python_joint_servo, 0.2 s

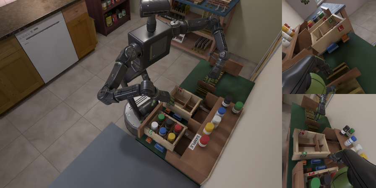R joints 47 63 -23 115 97 -87 -19, 408 -257 264, 0 0 -100, 48 88 0, 96, tips 15 -12 123, 21 106 124, 4 106 125, -13 107 122, -28 104 102. L joints 95 66 -113 101 123 -48 -62, 432 256 106, -1 -1 -100, -21 98 -1, 26, tips 14 -26 124, 24 -67 126, 6 -67 125, -10 -40 66, -21 -39 60. Torso joints 456. Base. Camera 823 -783 1213, -46 40 -79, 66 75 -1
right.servo_j([0.829, 1.097, -0.396, 2.001, 1.696, -1.527, -0.328])
right.gripper.move(0.096)
right.move_thumb(0.015, -0.012, 0.123)
right.move_index(0.021, 0.106, 0.124)
right.move_middle(0.004, 0.106, 0.125)
right.move_ring(-0.013, 0.107, 0.122)
right.move_little(-0.028, 0.104, 0.102)
left.servo_j([1.653, 1.156, -1.980, 1.757, 2.149, -0.833, -1.083])
left.gripper.move(0.026)
left.move_thumb(0.014, -0.026, 0.124)
left.move_index(0.024, -0.067, 0.126)
left.move_middle(0.006, -0.067, 0.125)
left.move_ring(-0.010, -0.040, 0.066)
left.move_little(-0.021, -0.039, 0.060)
torso.move(0.456)
base.move(0.000, 0.000, 0.000)

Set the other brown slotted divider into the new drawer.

left.servo_j([1.637, 1.150, -1.981, 1.750, 2.145, -0.821, -1.091])
left.move_thumb(0.015, -0.026, 0.125)
left.move_middle(0.007, -0.068, 0.126)
